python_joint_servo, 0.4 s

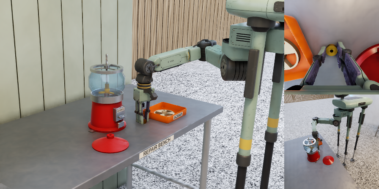R joints 48 90 -97 124 -94 83 -90, 615 96 20, 0 1 -100, 25 97 1, 27. Torso joints 611. Base. Camera -368 1381 645, 58 -76 -30, -79 -62 2
arm.servo_j([0.837, 1.578, -1.698, 2.158, -1.637, 1.454, -1.562])
arm.gripper.move(0.027)
torso.move(0.611)
base.move(0.000, 0.000, 0.000)

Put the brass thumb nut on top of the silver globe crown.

arm.servo_j([0.842, 1.638, -1.607, 2.177, -1.541, 1.503, -1.598])
arm.gripper.move(0.001)
